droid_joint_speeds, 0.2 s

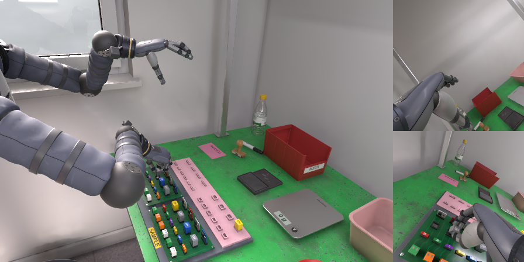R joints 56 26 -90 101 18 -69 94, 521 -13 815, 4 19 -98, 100 -6 3, 11, tips 15 33 124, 24 59 126, 6 60 125, -10 42 56, -22 42 51. L joints 60 13 -50 117 4 -83 47, 587 -26 1191, 64 -18 -74, -72 20 -67, 96, tips 15 12 123, 21 -106 124, 4 -106 125, -13 -107 122, -28 -104 102. Torso joints 724. Base. Camera 239 -823 1421, 42 78 -46, 89 -46 3

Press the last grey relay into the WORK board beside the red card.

[-0.01, -0.02, 0.01, -0.01, 0.00, -0.06, 0.02, 1.00, 0.007, 0.016, -0.006, -0.002, -0.009, -0.004, 0.000, -0.011, -0.003, 0.000, 0.000, 0.000, 0.000, 0.000, 0.000, 0.00, 0.00, 0.00, 0.00, 0.00, 0.00, 0.00, 0.00, 0.000, 0.000, 0.000, 0.000, 0.000, 0.000, 0.000, 0.000, 0.000, 0.000, 0.000, 0.000, 0.000, 0.000, 0.000, 0.000, 0.000, 0.000, 0.00]
